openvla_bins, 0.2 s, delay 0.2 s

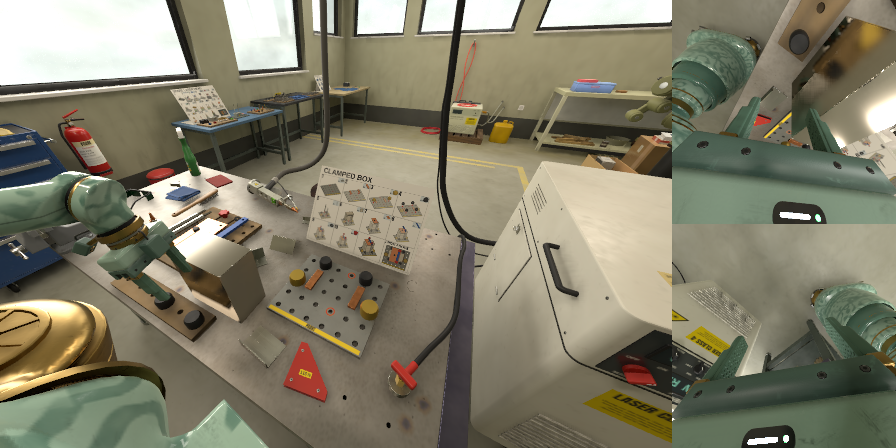R 505 399 60, -1 80 60, -85 31 -43, 110. L -349 122 484, 26 79 56, 10 -60 79, 64. Base. Head 33 37. Camera 606, 0 -80 -60

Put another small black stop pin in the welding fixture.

128 128 128 128 128 128 255 121 154 154 129 111 110 149 128 128 128 128 128
